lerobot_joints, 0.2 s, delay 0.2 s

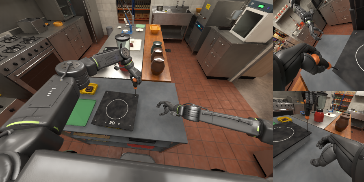R joints 62 63 -100 123 24 -27 91, 417 -118 173, -10 51 -85, 98 21 1, 44, tips 13 11 105, 20 68 105, 6 68 105, -8 34 55, -18 33 50. L joints 84 18 -97 51 129 -78 -92, 572 60 254, 0 0 -100, 46 89 0, 26, tips 12 -19 104, 20 -57 105, 5 -57 106, -9 -36 47, -18 -35 43. Torso joints 920. Base. Head 6 52. Camera 130 6 723, 62 6 -78, 10 -99 0
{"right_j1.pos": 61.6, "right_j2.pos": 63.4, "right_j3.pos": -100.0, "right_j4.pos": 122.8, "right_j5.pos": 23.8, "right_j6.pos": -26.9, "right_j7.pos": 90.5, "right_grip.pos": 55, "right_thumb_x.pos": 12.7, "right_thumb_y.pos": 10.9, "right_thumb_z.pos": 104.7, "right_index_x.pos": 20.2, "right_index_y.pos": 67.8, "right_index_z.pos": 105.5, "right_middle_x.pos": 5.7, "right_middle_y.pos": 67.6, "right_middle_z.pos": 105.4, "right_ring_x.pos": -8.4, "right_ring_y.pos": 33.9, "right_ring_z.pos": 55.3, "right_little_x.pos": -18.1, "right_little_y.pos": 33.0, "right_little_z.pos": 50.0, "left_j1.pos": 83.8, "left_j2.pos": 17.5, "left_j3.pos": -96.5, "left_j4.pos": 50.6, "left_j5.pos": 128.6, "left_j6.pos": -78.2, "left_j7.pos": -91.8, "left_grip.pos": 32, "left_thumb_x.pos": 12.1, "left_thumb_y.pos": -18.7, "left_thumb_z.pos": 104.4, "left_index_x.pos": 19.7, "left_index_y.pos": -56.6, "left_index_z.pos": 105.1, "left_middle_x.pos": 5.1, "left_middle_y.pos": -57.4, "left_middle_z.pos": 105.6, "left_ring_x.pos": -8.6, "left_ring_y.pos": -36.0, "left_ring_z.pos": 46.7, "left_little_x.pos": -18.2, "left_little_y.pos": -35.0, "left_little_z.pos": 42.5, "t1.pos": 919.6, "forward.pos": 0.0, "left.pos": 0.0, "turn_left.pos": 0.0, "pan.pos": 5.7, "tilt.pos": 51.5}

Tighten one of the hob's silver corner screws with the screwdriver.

{"right_j1.pos": 61.5, "right_j2.pos": 63.4, "right_j3.pos": -100.0, "right_j4.pos": 122.7, "right_j5.pos": 23.8, "right_j6.pos": -26.9, "right_j7.pos": 90.6, "right_grip.pos": 55, "right_thumb_x.pos": 12.9, "right_thumb_y.pos": 11.0, "right_thumb_z.pos": 104.8, "right_index_x.pos": 20.2, "right_index_y.pos": 67.8, "right_index_z.pos": 105.5, "right_middle_x.pos": 5.7, "right_middle_y.pos": 67.6, "right_middle_z.pos": 105.4, "right_ring_x.pos": -8.5, "right_ring_y.pos": 33.9, "right_ring_z.pos": 54.5, "right_little_x.pos": -17.9, "right_little_y.pos": 33.0, "right_little_z.pos": 50.1, "left_j1.pos": 84.3, "left_j2.pos": 18.3, "left_j3.pos": -96.5, "left_j4.pos": 52.1, "left_j5.pos": 128.7, "left_j6.pos": -77.3, "left_j7.pos": -89.7, "left_grip.pos": 13, "left_thumb_x.pos": 13.2, "left_thumb_y.pos": -38.8, "left_thumb_z.pos": 99.2, "left_index_x.pos": 18.7, "left_index_y.pos": -46.3, "left_index_z.pos": 102.3, "left_middle_x.pos": 5.1, "left_middle_y.pos": -47.8, "left_middle_z.pos": 101.7, "left_ring_x.pos": -8.7, "left_ring_y.pos": -36.1, "left_ring_z.pos": 46.5, "left_little_x.pos": -17.9, "left_little_y.pos": -34.9, "left_little_z.pos": 42.5, "t1.pos": 919.9, "forward.pos": 0.0, "left.pos": 0.2, "turn_left.pos": 0.0, "pan.pos": 5.7, "tilt.pos": 51.5}
